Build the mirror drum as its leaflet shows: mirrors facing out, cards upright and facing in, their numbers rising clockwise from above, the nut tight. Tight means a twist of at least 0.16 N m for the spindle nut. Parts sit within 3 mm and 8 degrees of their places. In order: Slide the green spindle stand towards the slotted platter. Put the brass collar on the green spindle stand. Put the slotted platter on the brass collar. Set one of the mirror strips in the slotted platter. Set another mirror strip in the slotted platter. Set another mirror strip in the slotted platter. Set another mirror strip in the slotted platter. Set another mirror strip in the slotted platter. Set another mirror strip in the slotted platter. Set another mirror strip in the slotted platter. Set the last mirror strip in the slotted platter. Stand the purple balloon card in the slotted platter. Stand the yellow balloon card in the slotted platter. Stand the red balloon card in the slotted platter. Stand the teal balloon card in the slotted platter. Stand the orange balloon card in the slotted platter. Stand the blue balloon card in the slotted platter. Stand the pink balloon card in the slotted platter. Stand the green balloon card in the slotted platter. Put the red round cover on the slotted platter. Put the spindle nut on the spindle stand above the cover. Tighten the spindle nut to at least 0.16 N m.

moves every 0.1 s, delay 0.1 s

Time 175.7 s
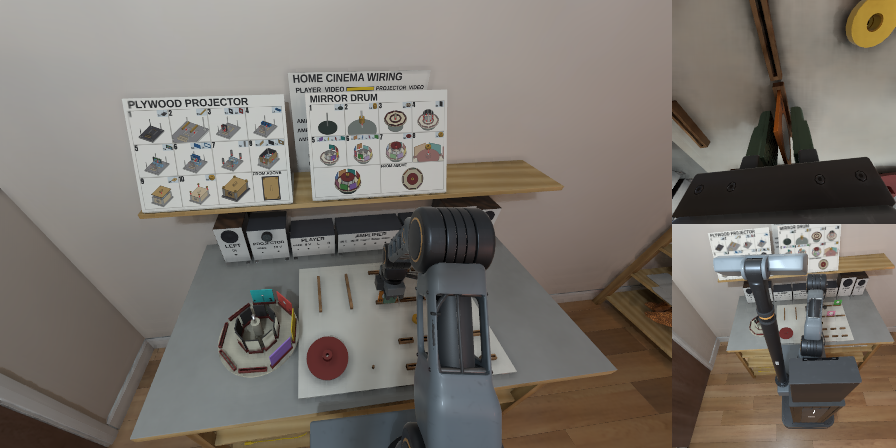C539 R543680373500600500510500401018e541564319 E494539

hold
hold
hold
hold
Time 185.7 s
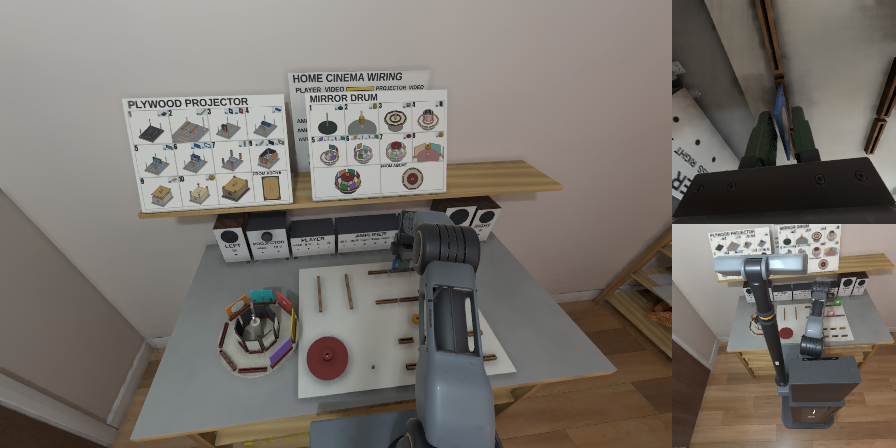C539 R559678406500600502511502401020e549585333 E494539

R500510500498500500500
hold
hold
R500499500500500500480
hold
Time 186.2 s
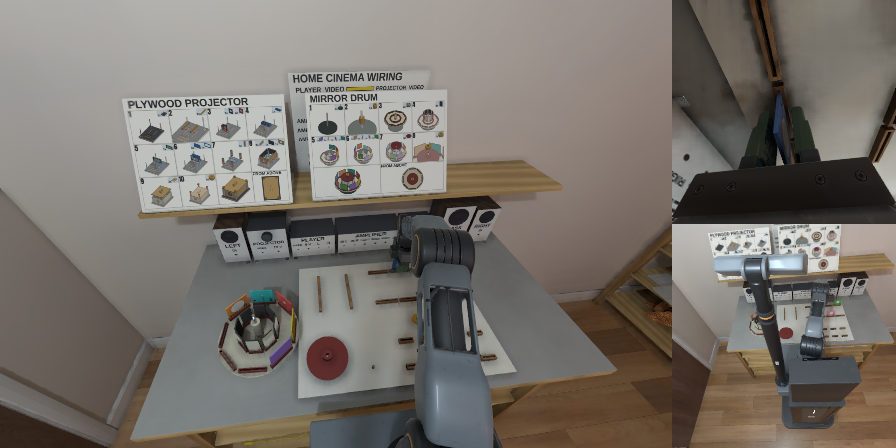C539 R559680406500600500511500401020e549587334 E494539

hold
hold
hold
hold
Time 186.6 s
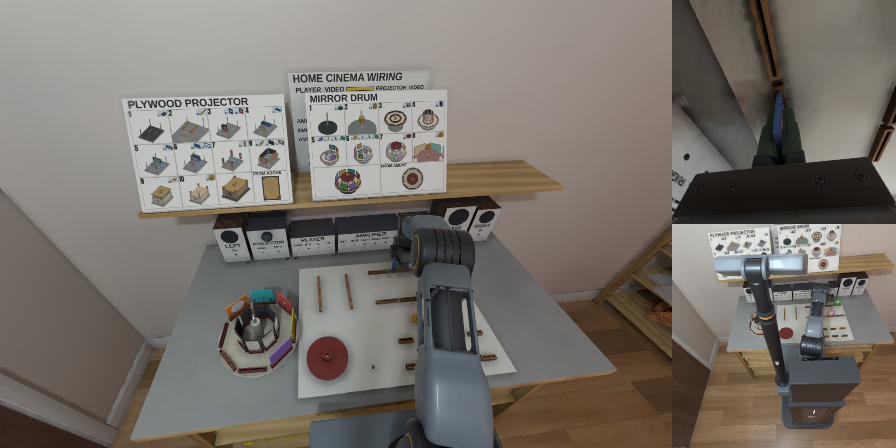C539 R559680406500600500511500401003e549587334 E494539

hold
hold
R500493501
R500485500
R501476497
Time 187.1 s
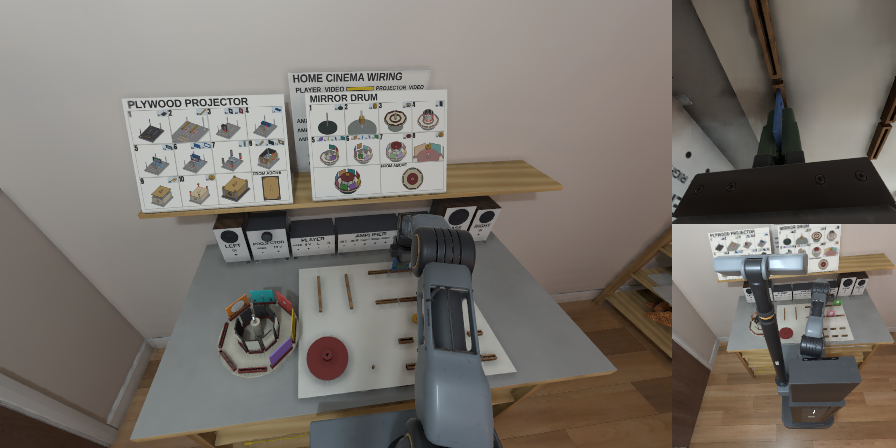C539 R559677406500600500511500401002e549585333 E494539

R501470493
R501469491499498500500
R499471492499495500500
R491478492499492500500
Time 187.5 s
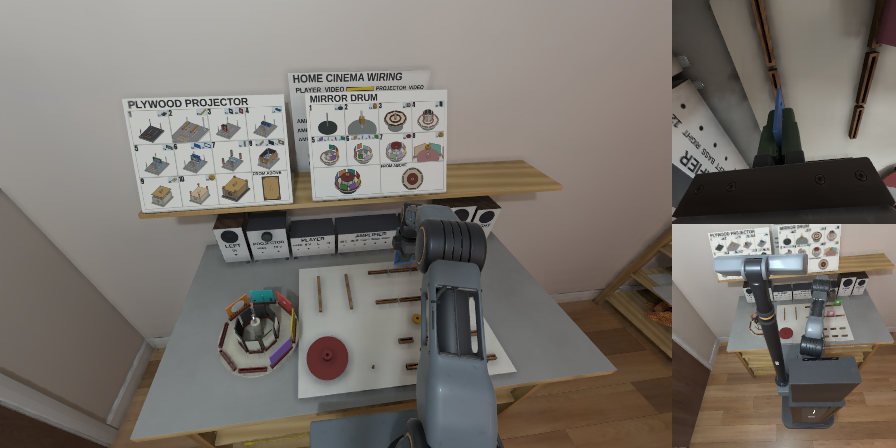C539 R560665403500600500514500401002e549577328 E494539

R481485489499489500500
R467488484499486500500
R455489479499484500500
R448489475499484500500
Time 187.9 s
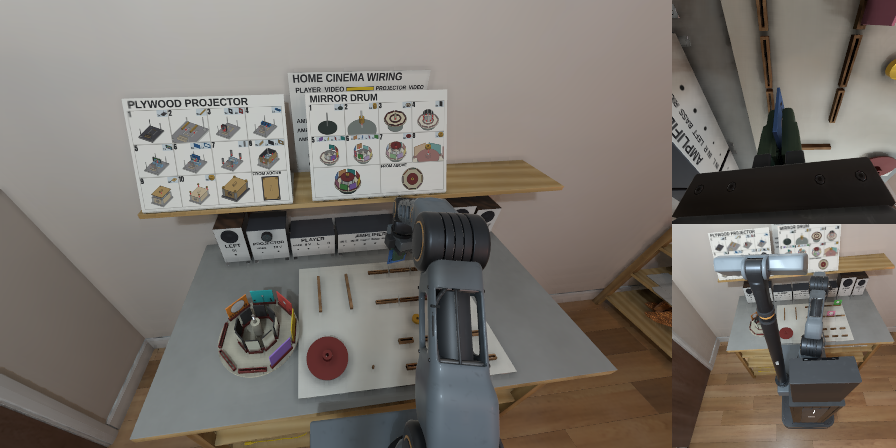C539 R549659398500600499530499405002e545571324 E494539

R445489474499484500500
R445490474499483500500
R445490475499483501500
R444489474499483501500
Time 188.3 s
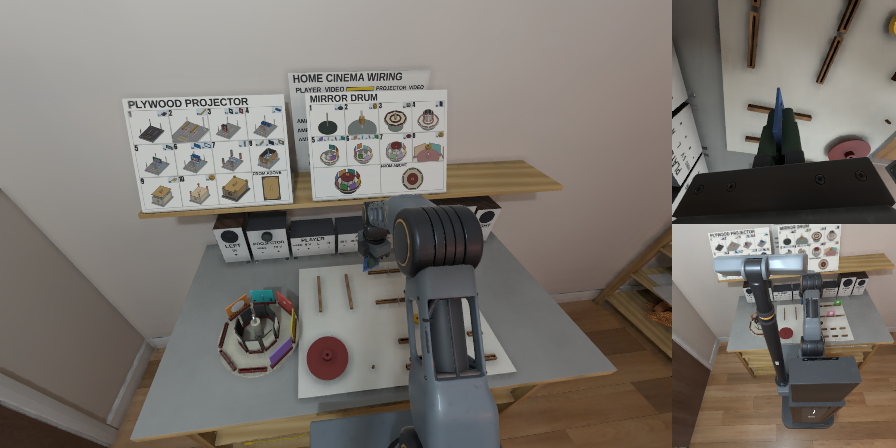C539 R523654386501600498556498417002e532560314 E494539

R444489474498484501500
R445490474498484501500
R444490475499483501500
R444489474499483501500
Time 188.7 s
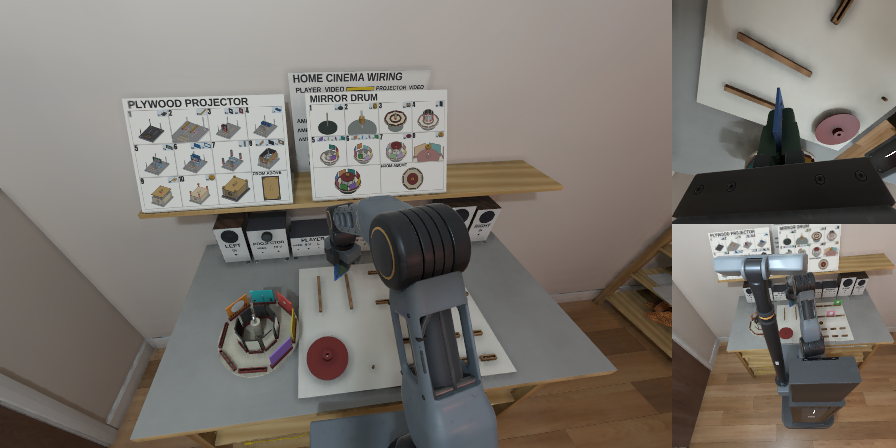C539 R502650376501600497572497431002e526557308 E494539

R444489474499483501500
R445489474499484501500
R444489475499484501500
R444489474498483501500
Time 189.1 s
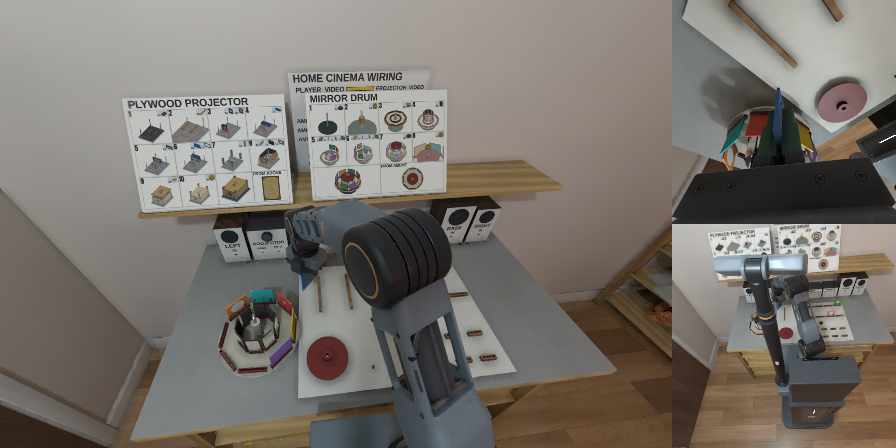C539 R478645364501600496587497451002e517555302 E494539

R445489474498483501500
R445489475499484501500
R445491475499484502500
R444495474499483502500
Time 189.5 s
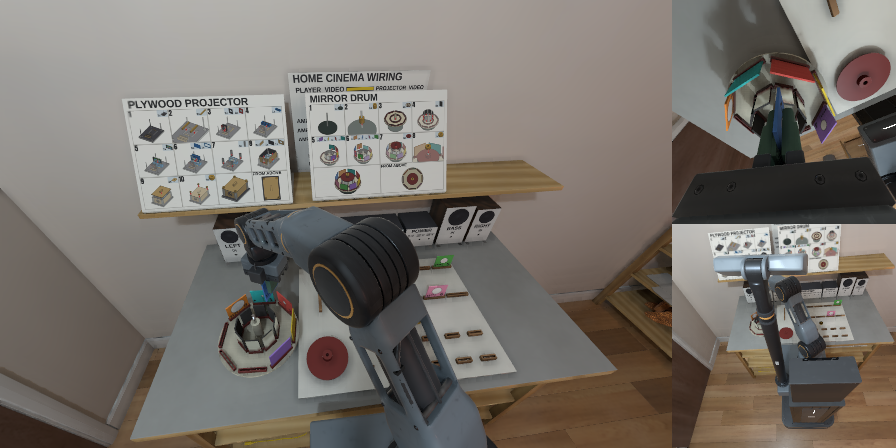C539 R454641353501600494596497474002e508557299 E494539

R445500474499483501500
R448511476499484501500
R453523478499486502500
R465534484499490502500
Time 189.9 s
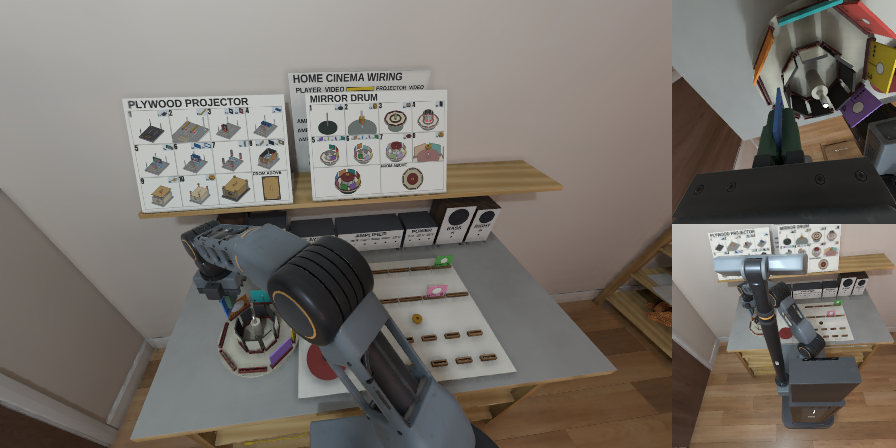C539 R429645341501600493600499500002e493566297 E494539

R478539490500494501500
R490534496500497501500
R497524499
R500512500
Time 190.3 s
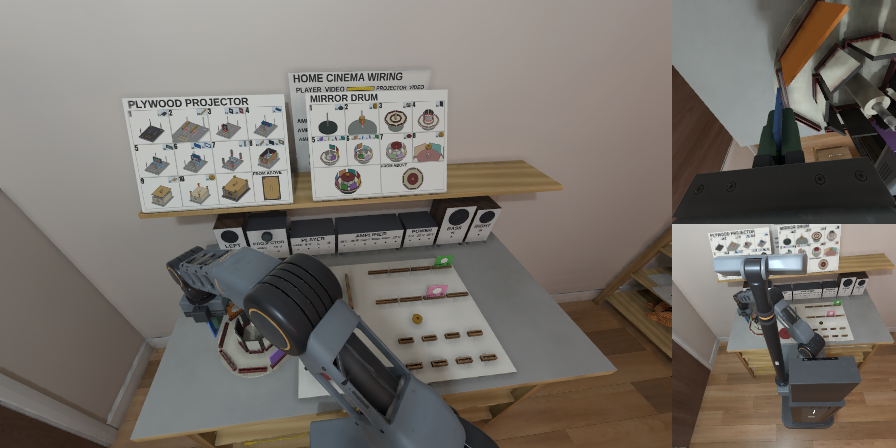C539 R423658339500600493600500507002e487573299 E494539

R500504501500500500500
hold
hold
R501508499
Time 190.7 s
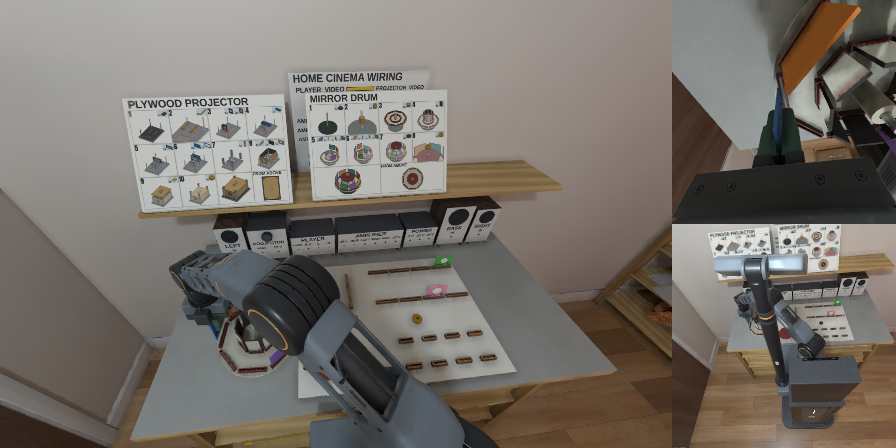C539 R423660339500600493600500507002e487574299 E494539

R501515498
R501513499
R501507500500501500500
R501504500
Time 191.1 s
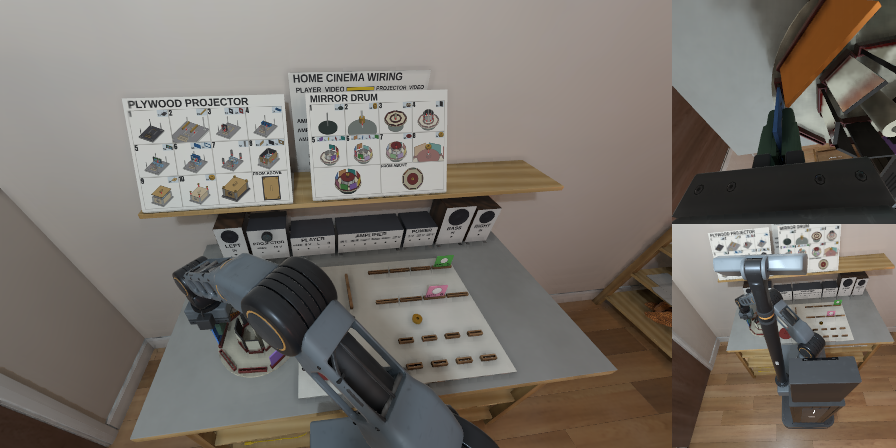C539 R424664338500600493600500506002e486575300 E494539

R500505500
hold
R500502501501500500500
R500503501503500500500
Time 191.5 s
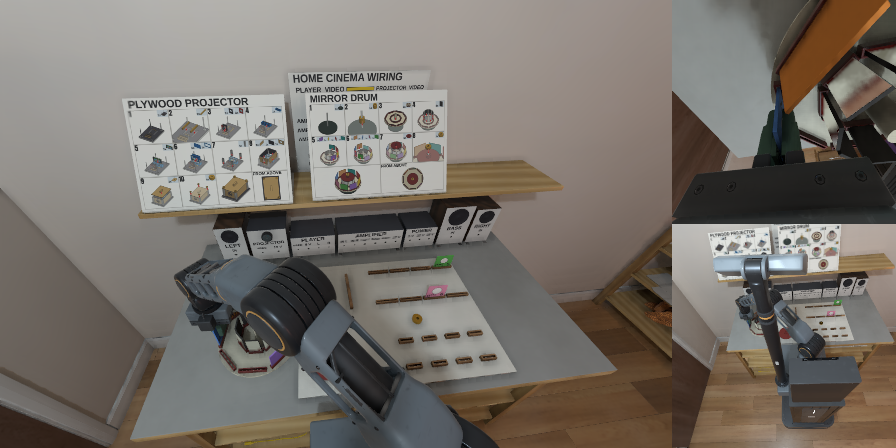C539 R424666339500600493600500506002e485576300 E494539

R500503500505500500500
R500503499505500500500
R500503498503500501500
R501502499
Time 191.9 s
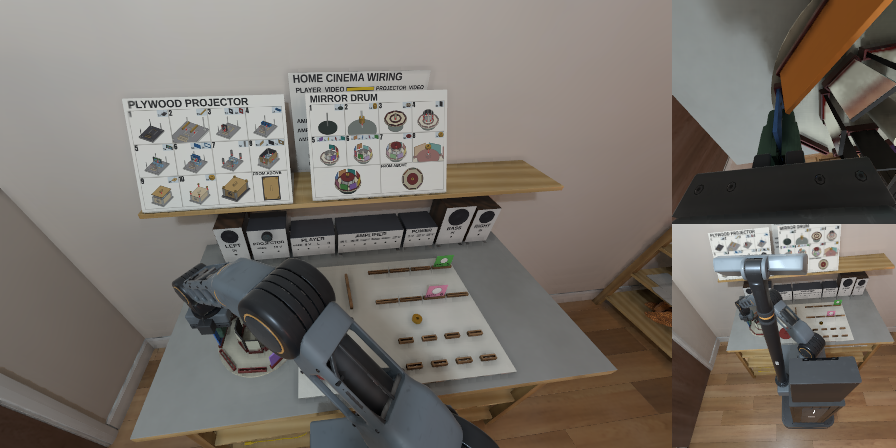C539 R423667338500600499600500506002e485575299 E494539

R501501500501500500500
hold
R500501500
hold
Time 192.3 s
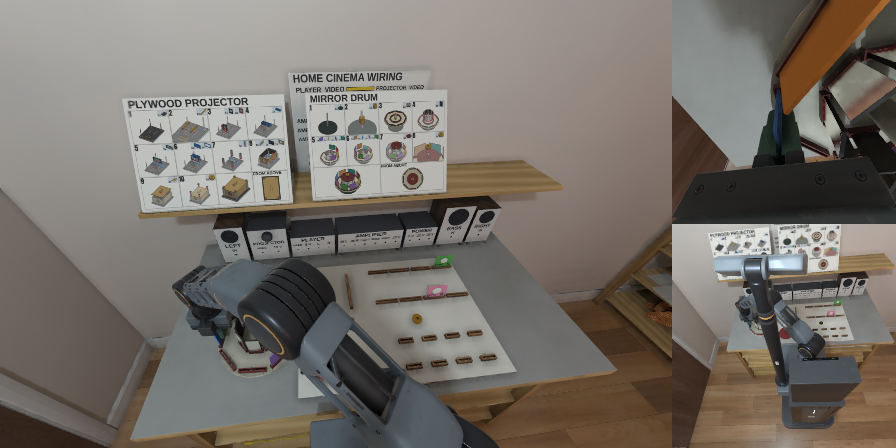C539 R424668338500600500600500506002e485575298 E494539

hold
R500500500500500500514
R500500500500500500513
hold
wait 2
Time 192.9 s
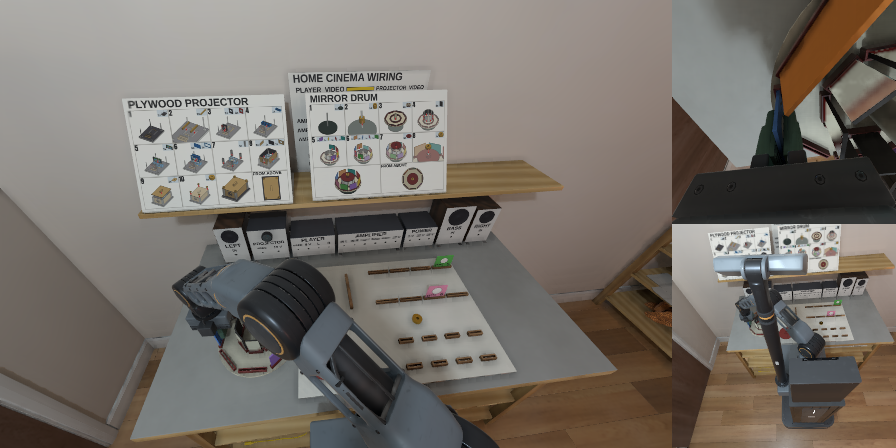C539 R424668338500600500600500506009e485575298 E494539

hold
R500498500
R500491500
R501481500
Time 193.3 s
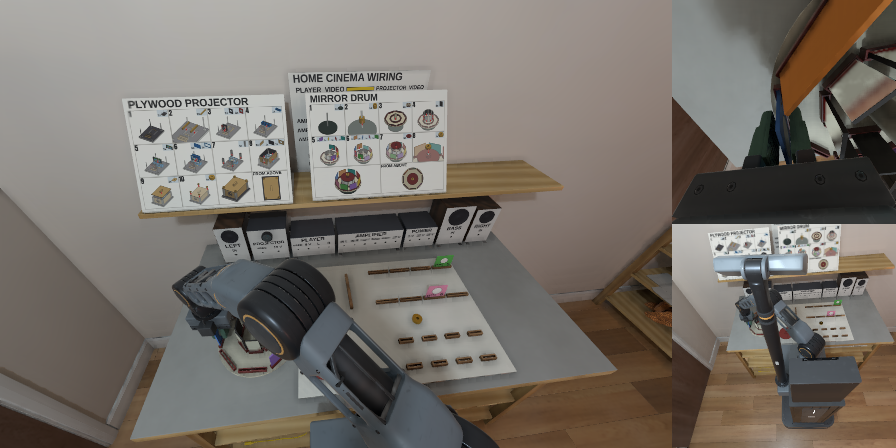C539 R424668338500600500600500506015e485575298 E494539

R501471500500501500500
R503464501500503500500
R512462503500507500500
R525466506500511500521
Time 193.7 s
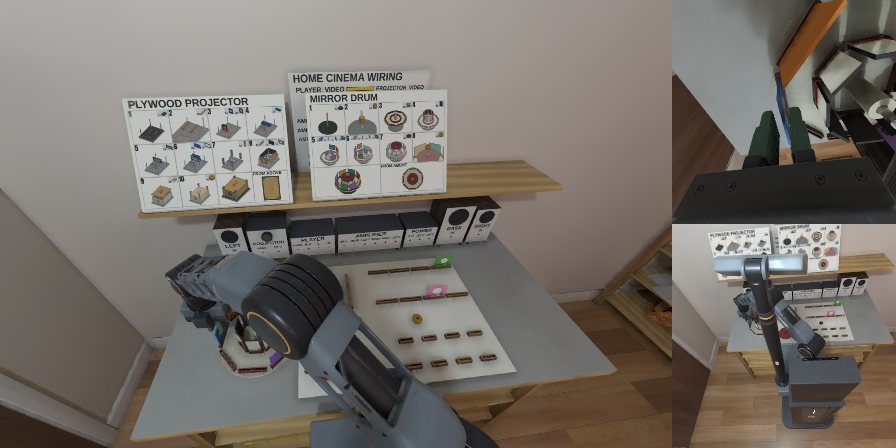C539 R424656338500600500600500504015e488570296 E494539

R541476510500515500500
R553487513500517500500
R559496515499517500500
R561502515499517500500
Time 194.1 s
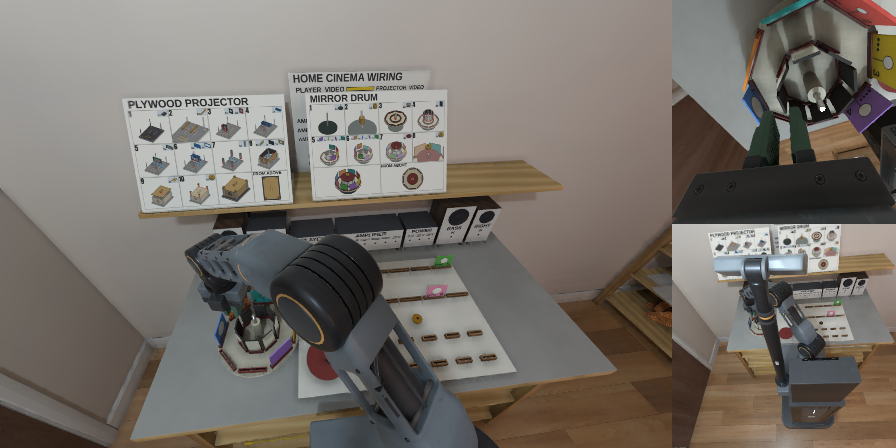C539 R440646342500600500599500483016e500559294 E494539

R560506514500516499500
R560507514500516499500
R560508515500515499500
R560509515500515500500
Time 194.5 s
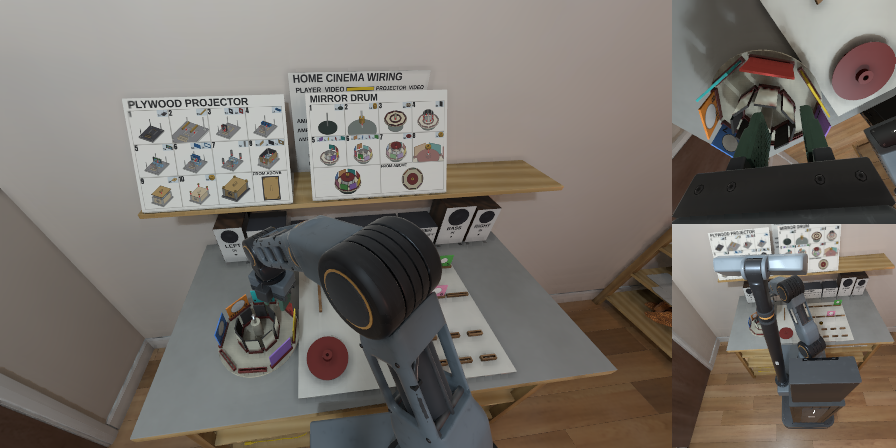C539 R469648349500600500590500457036e516552294 E494539

R561508515500516500500
R560508515500516499500
R560508515500515499500
R560508515500515499500
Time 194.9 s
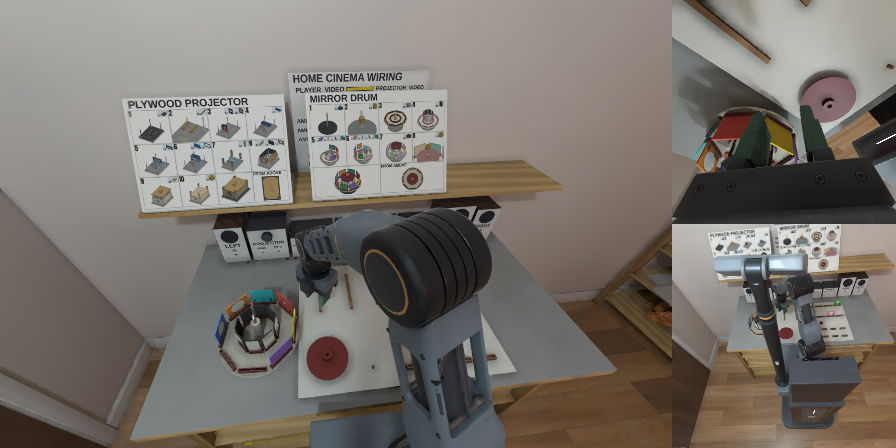C539 R492651355499600500580500440036e523550294 E494539

R560508515500515499500
R560509515501515499500
R560509515500515499500
R561508515500516500500
